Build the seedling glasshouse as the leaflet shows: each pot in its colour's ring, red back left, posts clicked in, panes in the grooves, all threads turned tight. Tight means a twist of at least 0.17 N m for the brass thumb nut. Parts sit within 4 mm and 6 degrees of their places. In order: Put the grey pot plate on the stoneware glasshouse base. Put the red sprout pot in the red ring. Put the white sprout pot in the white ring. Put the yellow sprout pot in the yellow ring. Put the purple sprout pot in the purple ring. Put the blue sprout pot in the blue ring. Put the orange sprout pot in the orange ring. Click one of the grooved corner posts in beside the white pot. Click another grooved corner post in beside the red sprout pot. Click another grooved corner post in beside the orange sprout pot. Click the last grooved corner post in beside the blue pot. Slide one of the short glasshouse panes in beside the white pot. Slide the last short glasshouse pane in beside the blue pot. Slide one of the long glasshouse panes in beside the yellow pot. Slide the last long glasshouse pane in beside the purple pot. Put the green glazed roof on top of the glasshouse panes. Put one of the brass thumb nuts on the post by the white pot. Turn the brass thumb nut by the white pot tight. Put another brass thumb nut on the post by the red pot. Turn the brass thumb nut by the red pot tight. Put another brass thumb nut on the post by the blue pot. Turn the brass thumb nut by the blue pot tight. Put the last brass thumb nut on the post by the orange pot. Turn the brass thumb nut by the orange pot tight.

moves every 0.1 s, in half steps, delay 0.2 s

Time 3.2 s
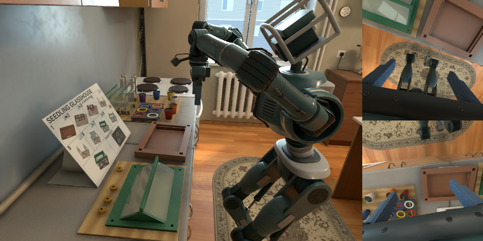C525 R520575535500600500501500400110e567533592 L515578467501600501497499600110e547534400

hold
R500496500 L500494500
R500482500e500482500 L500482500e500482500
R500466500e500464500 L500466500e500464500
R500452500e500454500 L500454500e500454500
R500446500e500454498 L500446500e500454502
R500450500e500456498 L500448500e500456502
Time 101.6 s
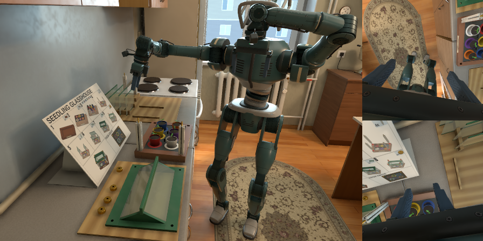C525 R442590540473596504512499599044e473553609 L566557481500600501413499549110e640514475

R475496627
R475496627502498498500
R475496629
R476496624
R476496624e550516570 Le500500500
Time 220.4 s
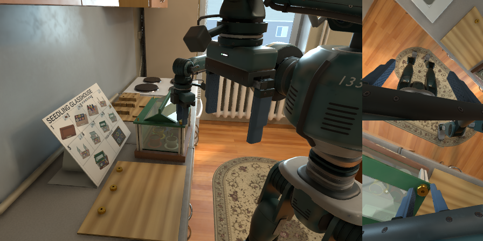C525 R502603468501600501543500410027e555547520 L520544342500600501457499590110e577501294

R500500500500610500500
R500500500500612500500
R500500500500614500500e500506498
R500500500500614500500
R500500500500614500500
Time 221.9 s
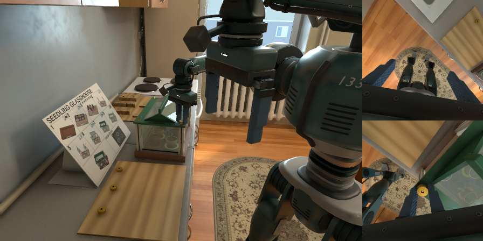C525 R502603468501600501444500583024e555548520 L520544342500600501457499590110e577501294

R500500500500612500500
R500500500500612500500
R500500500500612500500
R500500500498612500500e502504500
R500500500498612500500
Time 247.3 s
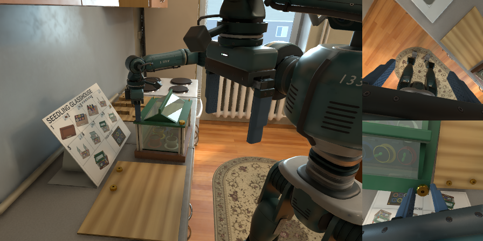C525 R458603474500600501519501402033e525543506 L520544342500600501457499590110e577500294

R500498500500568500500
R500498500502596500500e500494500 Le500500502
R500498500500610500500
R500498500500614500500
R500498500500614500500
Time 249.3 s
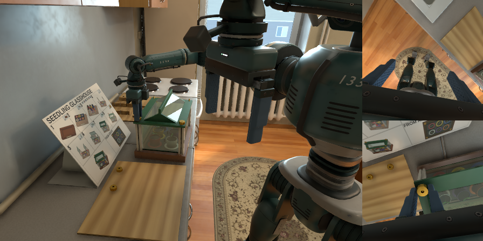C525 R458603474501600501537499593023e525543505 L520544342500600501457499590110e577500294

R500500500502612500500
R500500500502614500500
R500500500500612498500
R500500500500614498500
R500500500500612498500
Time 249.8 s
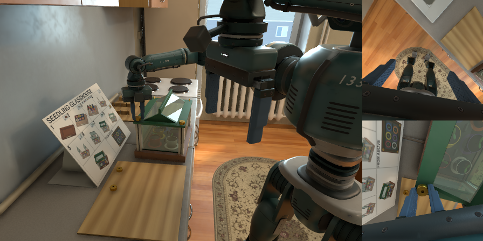C525 R458603474501600501599499515023e525542505 L520544342500600501457499590110e577500294

R500500500500610498500
R500500500500592498500
R500500500500566498510
R500500500500534498509
R500500500500512500500
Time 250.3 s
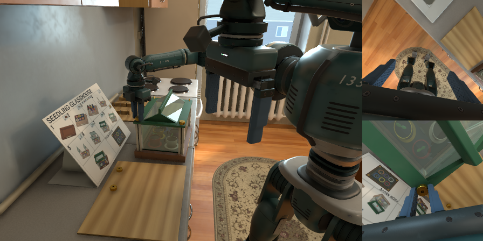C525 R458603474501600501571500430023e525543505 L520544342500600501457499590110e577500294

R500500500500502500500
R502500500500492500500
R500500500500454500500e500492500 Le500500500
R500500500500412500500
R500498500500392500500
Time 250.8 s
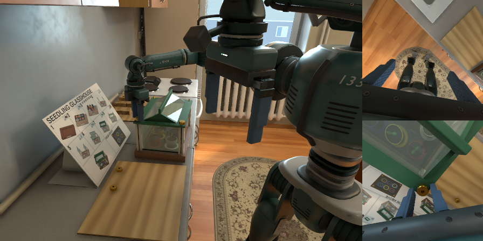C525 R458603474501600501568500427032e525542505 L520544342500600501457499590110e577500294

R500500500500388500500
R500500500500388500500
R500500500500388500500
R500500500500386500500
R500500500500388500500
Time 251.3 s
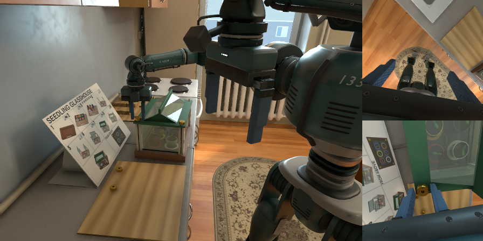C525 R458603474501600501599499517032e525542505 L520544342500600501457499590110e577500294

R500500500500388500500
R500500500498390500500
R500500500500388500500e500494500 Le500500500
R500500502500390500500
R500500500498388500500
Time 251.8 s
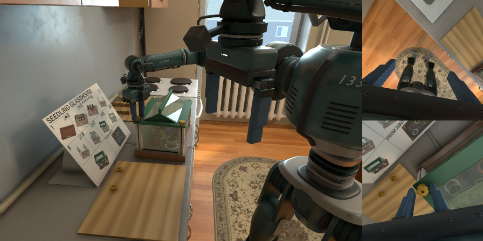C525 R458604474501600501536499593032e525542505 L520544342500600501457499590110e577500294

R500502500498388500500
R500500500500388500500
R500500500500390500500
R500500500500390500500
R500498500498388500500
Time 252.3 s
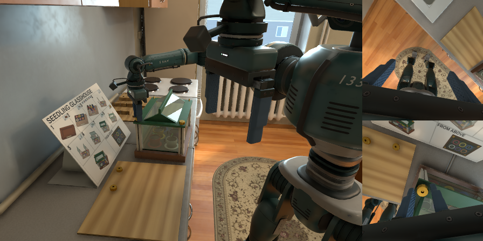C525 R458603474502600501439500579032e525543505 L520544342500600501457499590110e577500294

R500500500498388500500e502494502 Le500500500
R500500500500386500500
R500498500500388502500
R500500500500388500500
R500502500500388500500
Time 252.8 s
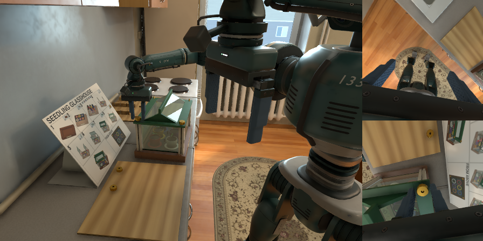C525 R458603474501600501401501487032e525542505 L520544342500600501457499590110e577500294

R500500500498390500500
R500500500500388500500
R500500500500388500500
R500500498500388500500
R500500500500398500500e500494500 Le500500500
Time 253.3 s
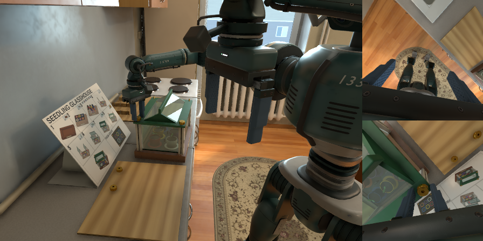C525 R458603474501600501460501408032e525543505 L520544342500600501457499590110e577500294

R500500500500434500500
hold
hold
R500500500500500500500
hold
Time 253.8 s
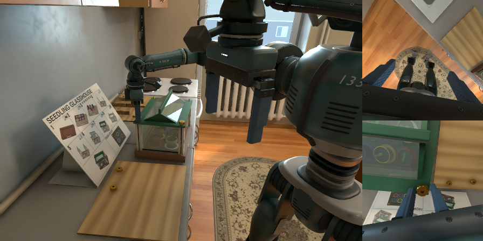C525 R458603474501600501519501402032e525542505 L520544342500600501457499590110e577500294

R500500500500502500468
R500500502500516500500
R500498502500536500500
R500498502500568500500
R500498502500596500500
R500498500500610500500
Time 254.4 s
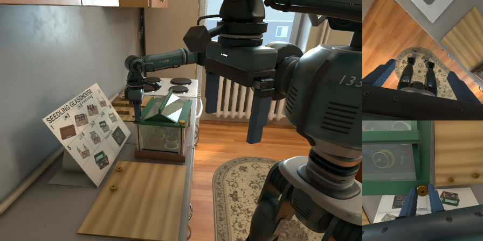C525 R458603474501600501491501400024e525542505 L520544342500600501457499590110e577500294

R500498500500612500500
R500498500500614500500
R500498502500614500500
R500498502500614500500
R500498500500612500500e500494500 Le502500500
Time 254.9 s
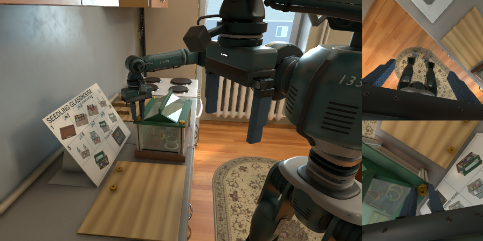C525 R458603474501600501410501456024e525543506 L520544342500600501457499590110e577500294

R500498500500614500500
R500498500500614500500
R500498500500614500500
R500498502500612498500
R500498502500612498500
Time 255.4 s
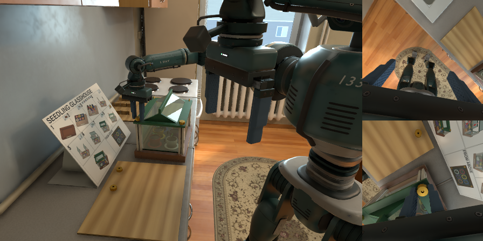C525 R458603474500600501417500556024e525542506 L520544342500600501457499590110e577500294

R500498500500614500500
R500498500500614500500
R500498500500614500500e500496498
R500498500500612500500 Le497506496
R500498502500612500500
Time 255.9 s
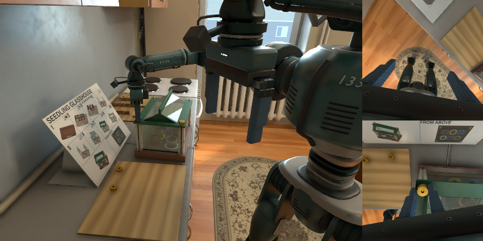C525 R458604474501600501507499600023e525543505 L520544342500600501457499590110e577500294

R500498502500612500500
R500498502500614500500e500494500
R500498500500614500500
R500498500500612500500
R500498502500612500500
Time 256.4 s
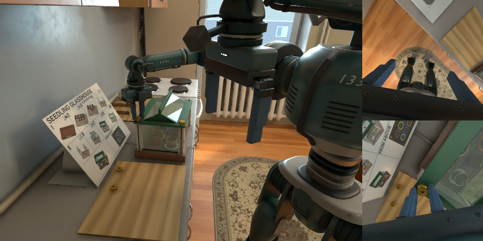C525 R458604474501600501590499544023e525542505 L520544342500600501457499590110e577500293

R500500502500614500500
R500500502500614500500
R500500502500610500500
R500500500500592500500
R500498500500564500510
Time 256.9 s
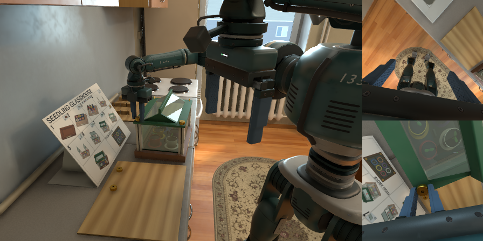C525 R458604474501600501584500446023e525543505 L520545342500600501457499590110e577500293

R500498502500534500509
R500500500500512500500
hold
R500500498500492500500
R500500500500454500500
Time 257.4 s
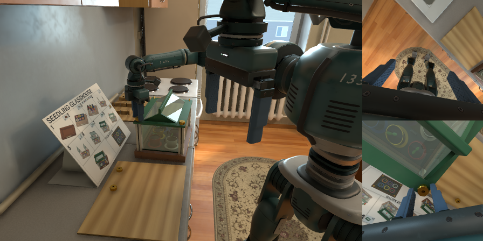C525 R458603475501600501564501423032e525543505 L520544342500600501457499590110e577500293

R502500500500412500500e500494500 Le500500502
R500500500500392500500
R500500500500390500500
R500502500500390500500
R500500500500388500500
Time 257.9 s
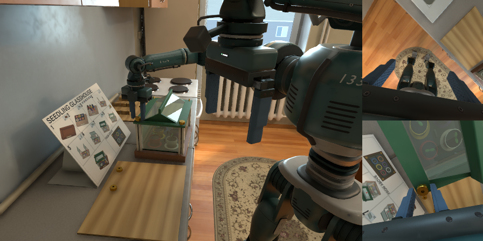C525 R458603474501600501599499486032e525542505 L520544342500600501457499590110e577500294

R500500502500388500500
R500500500500388500500
R500500500500388500500
R500500500500390500500
R500500500500388502500e500494500 Le500500502
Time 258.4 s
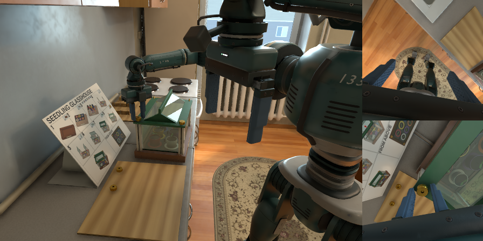C525 R458604475501600501563499578032e525543505 L520544342500600501457499590110e577500294

R500500500500388502500
R500498500500388500500
R500500500500388500500
R500500500500388500500
R500500500500390500500
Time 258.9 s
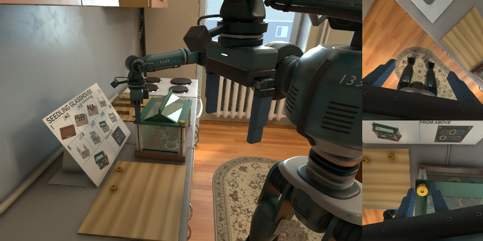C525 R458603474501600501465499594032e525542505 L520544342500600501457499590110e577500294

R500500500500388500500
R500500500500388500500
R500500500500388500500
R500500500500388500500e500494500 Le500500502
R500500500500388500500
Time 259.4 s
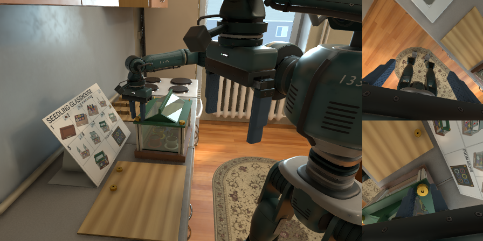C525 R458603474501600501402500518032e525543505 L520544342500600501457499590110e577500294

R500498500500388500500
R500500500500388500500
R500502500500388500500
R500500500500388500500
R500500500500388500500
